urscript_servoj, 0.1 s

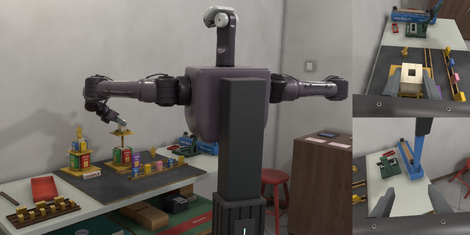R joints 109 95 -116 134 -33 -27 -77, 513 -287 288, 80 14 -58, 17 -98 0, 59. L joints 89 57 -101 61 -42 50 -132, 648 316 245, 33 -74 -58, -91 -41 0, 33. Torso joints 782. Base. Camera -1244 564 653, 94 -27 -19, -27 -96 1
servoj([1.9098, 1.6532, -2.0162, 2.3398, -0.5830, -0.4722, -1.3381]) # right
rq_move(117) # right
servoj([1.5613, 1.0008, -1.7666, 1.0727, -0.7371, 0.8683, -2.3070]) # left
rq_move(178) # left
set_torso([0.782])
set_base([0.000, 0.000, 0.0000])

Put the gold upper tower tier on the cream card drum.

servoj([1.9097, 1.6513, -2.0164, 2.3385, -0.5829, -0.4722, -1.3374]) # right
servoj([1.5130, 0.9873, -1.7634, 1.0506, -0.6963, 0.8684, -2.3134]) # left
rq_move(183) # left
set_base([0.000, 0.000, -0.0005])
